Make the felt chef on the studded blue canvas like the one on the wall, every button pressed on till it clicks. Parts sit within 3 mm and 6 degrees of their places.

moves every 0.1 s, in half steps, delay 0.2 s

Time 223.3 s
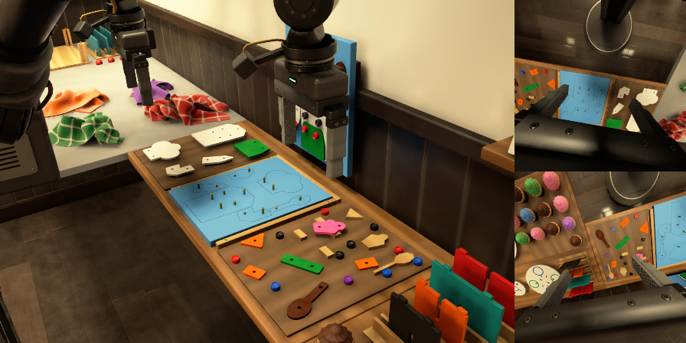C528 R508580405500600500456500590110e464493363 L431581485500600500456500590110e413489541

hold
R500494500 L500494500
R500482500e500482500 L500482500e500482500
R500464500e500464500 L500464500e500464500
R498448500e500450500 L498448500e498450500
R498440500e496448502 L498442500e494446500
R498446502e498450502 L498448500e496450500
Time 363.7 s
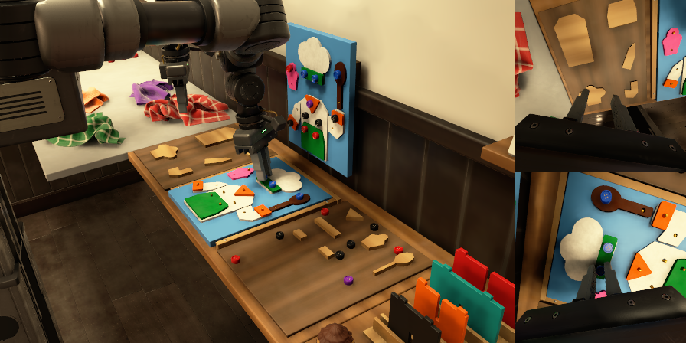C528 R491644505515598491448500415016e492543462 L440617555500600500507500400041e426516605

hold
hold
R500500500500498500513
hold
hold
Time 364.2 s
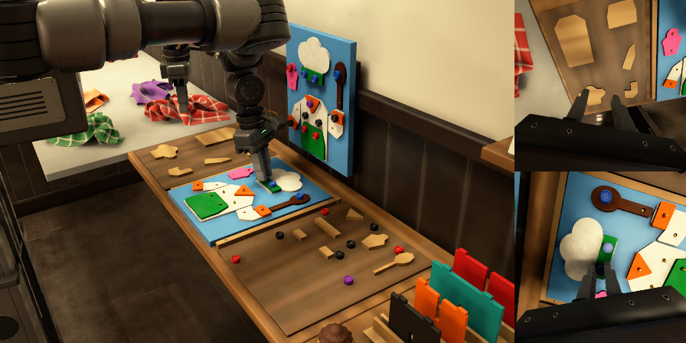C528 R491644505515598491448500415016e492543462 L440617555500600500506500400041e426516605

hold
hold
hold
R498486498
R498462498
R495448478502500502500
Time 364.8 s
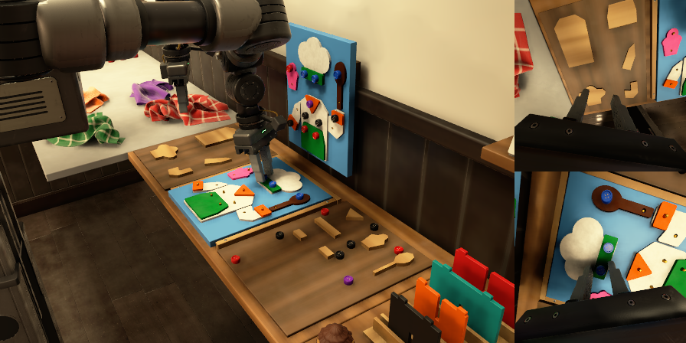C528 R491644505515598491449500414029e492543462 L440617555500600500507500400041e426516605

R489452442502500504500e537460449
R480472408504500506500e544452429
R475492389504500508500e544466415 Le500500500
R473504381504500508500e542486409
R473510379502500508500
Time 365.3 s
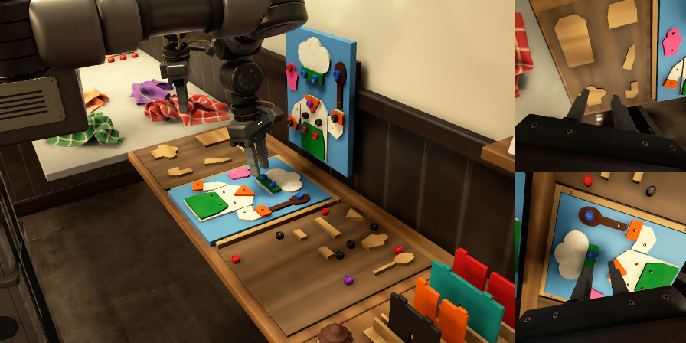C528 R488635496513599493449500414029e498535453 L440617556500600500507500400041e426516605

R473506383504500508500
R471510381504500508500e529522385
R471510381504500508500e523522381
R471510381502500508500e515524382
R473508385502500508500e509516380
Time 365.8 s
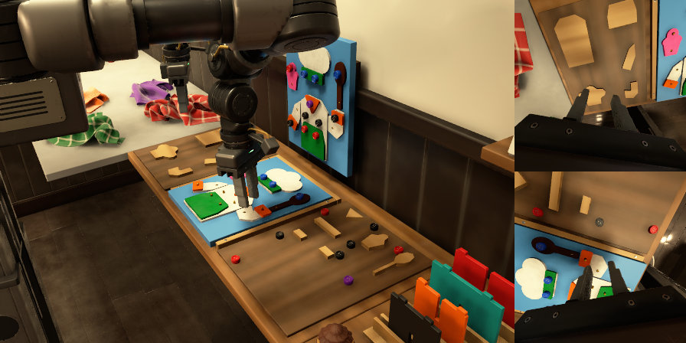C528 R482636464507600497449501414029e508535428 L440617555500600500507500400041e426516605

R473510389504500508500e499514378
R478514410504500506500e494516396
R487522440502500504500
R493522472
hold
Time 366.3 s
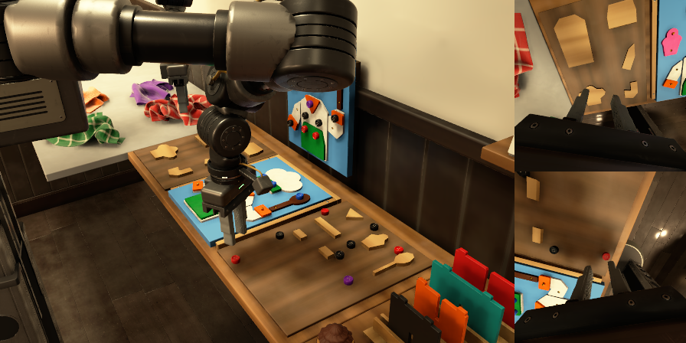C528 R476639439501600500449501414029e510539399 L440617555500600500507500400041e426516605

R500504500
hold
hold
hold
R500516500
